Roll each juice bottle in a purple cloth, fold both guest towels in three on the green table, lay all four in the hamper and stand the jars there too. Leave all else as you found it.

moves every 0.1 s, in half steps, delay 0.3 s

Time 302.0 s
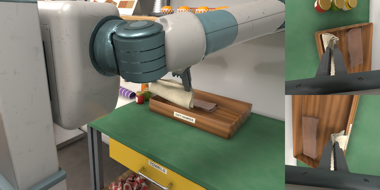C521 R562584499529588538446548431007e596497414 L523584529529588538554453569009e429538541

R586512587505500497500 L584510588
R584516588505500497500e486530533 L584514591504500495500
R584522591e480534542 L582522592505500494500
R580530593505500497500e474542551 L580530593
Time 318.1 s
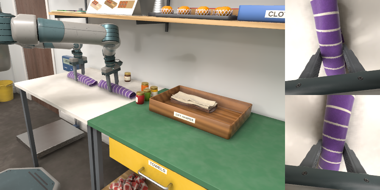C521 R453627606509599511436514424054e460526520 L379627659499600500566501575053e295552643

R498380497500496500500 L498380497500494500500
R499386498499496498500 L499386498500494500500
R497416499 L499416498
R499450498e495472503 L499450498
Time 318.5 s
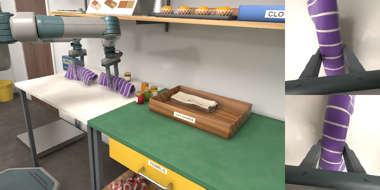C521 R453608606508599511437514423054e462514517 L379609660500600500563500577053e294543646

hold
hold
hold
hold
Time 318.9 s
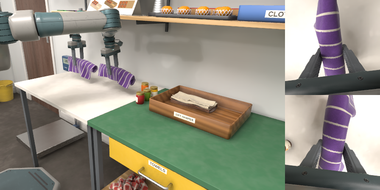C521 R453596606508599511439514422054e462508516 L379597659500600500562500579053e295538647

hold
hold
hold
hold
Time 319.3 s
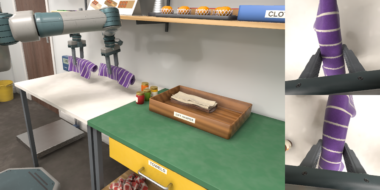C521 R454596606508599511439514422054e461508516 L379597660500600500562500579053e295538647

hold
L498496497
hold
hold
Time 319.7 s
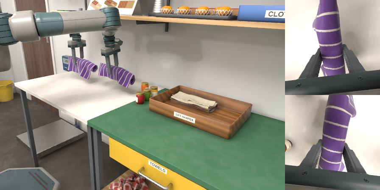C521 R454596606508599511439514422054e461508516 L379597660500600500562500579053e295538647

hold
hold
hold
hold
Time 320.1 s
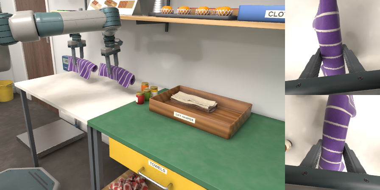C521 R454596606508599511439514422054e461508517 L379597659500600500562500579053e295538647

hold
hold
hold
hold
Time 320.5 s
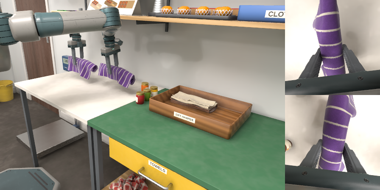C521 R454596606508599511439514422054e461508517 L379597659500600500562500579053e295538647

R490480531 L482478510e491486504
R482466558 L470464520e481476508
R482464558 L470464520
R486476536 L479476512
hold
L499492498
hold
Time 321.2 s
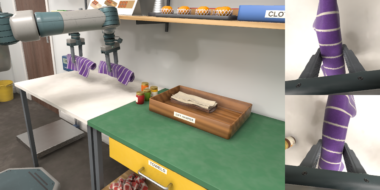C521 R452593612508599511439513422054e458507523 L376593662500600500562500579053e292536648

hold
hold
hold
B500492500
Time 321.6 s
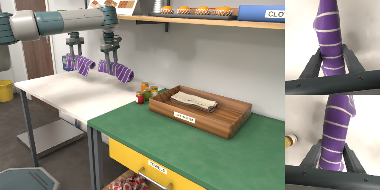C521 R451592614508599511439514422054e457507524 L375592662500600500562500579053e291535649

B500477500
B500463501
B501456500
B501458499
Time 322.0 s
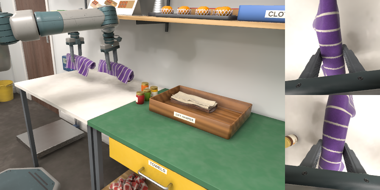C521 R452592614509599510439514422054e458507523 L375592662500600500562500579053e292535648

B500469500
R489494505 B500485501
hold
B500501500
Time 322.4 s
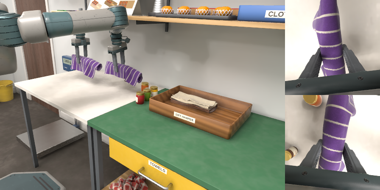C521 R467592602508599511438514422054e472507512 L391592650499600501562500579053e306535637

B500500500
B500497500
B500495499
B500494499
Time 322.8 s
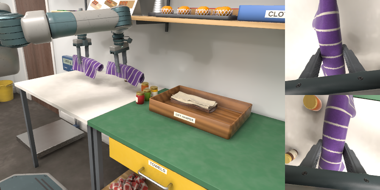C521 R468592602509599511439514422054e474507511 L391593650500600500562500579053e308535635

B500494500
B500494501
B500493501
B500492500
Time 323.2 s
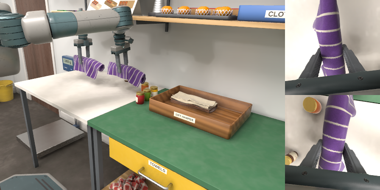C521 R471592599508599511439514422054e476507509 L394592648500600500562500579053e310535634

B500491500
B500491500
B500491500
B500490500
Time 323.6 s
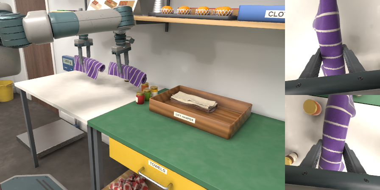C521 R473592598509599511439514422054e479507507 L396592646500600500562500579053e313535631

B500490500
B500490500
B500489500
B500489500
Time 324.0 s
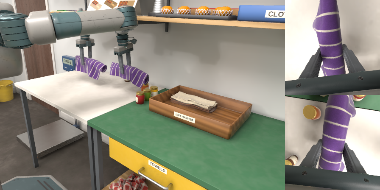C521 R476592595509599511439514422054e483507504 L399592643500600500562500579053e316535629

B500489500
B500490500
B500490500
B500490500
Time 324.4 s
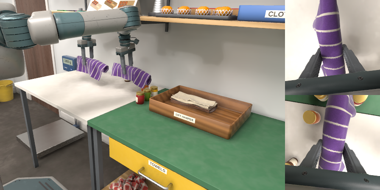C521 R479592592508599511439514422054e485507502 L403592641500600500562500579053e319535626

B500490500
B500490500
B500491500
B501492500
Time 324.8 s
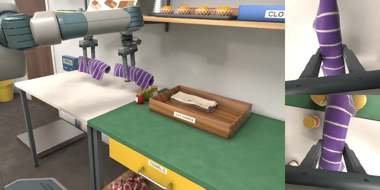C521 R483592590508599511439514422054e489507499 L406592638500600500562500579053e323535624

B501492500
B500493500
B500494500
B500494500
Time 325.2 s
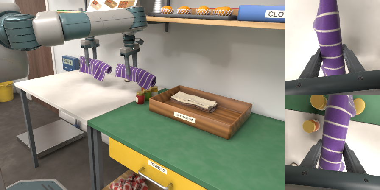C521 R486592587508599511439514422054e492507497 L409592635500600500562500579053e326535621

B500495500
B500496500
B500497500
B500498500
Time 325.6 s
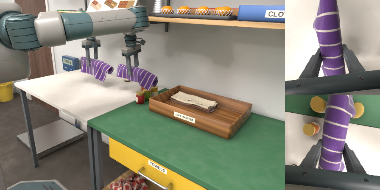C521 R488592585508599511439514422054e494507495 L412592634500600500562500579053e328535620

hold
hold
hold
hold
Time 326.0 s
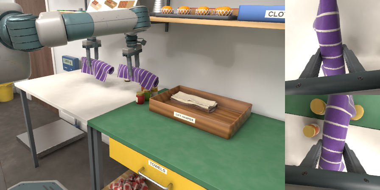C521 R489592585508599511439514422054e495507494 L413592633500600500562500579053e329535619

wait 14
R498518497 L498518497
R498536497 L498536497
R498536497 L498536497
L499522498
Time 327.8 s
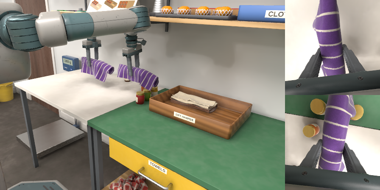C521 R489592585509599511439514422054e496507494 L413593633500600500562500579053e329535619

hold
R498498497
hold
hold
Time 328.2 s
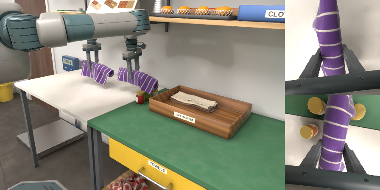C521 R489597585508599511439514422054e496510495 L413598633500600500562500579053e329538618

hold
hold
Re499518503
Re503540498
Re505554497
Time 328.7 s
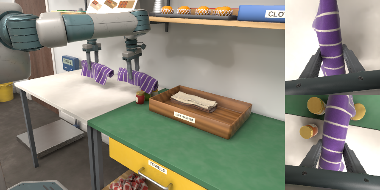C521 R489597585508599511439514422054e496510495 L413598633500600500562500579053e329538618

Re503562498 Le504498499
Re500564500
Re499564498
hold
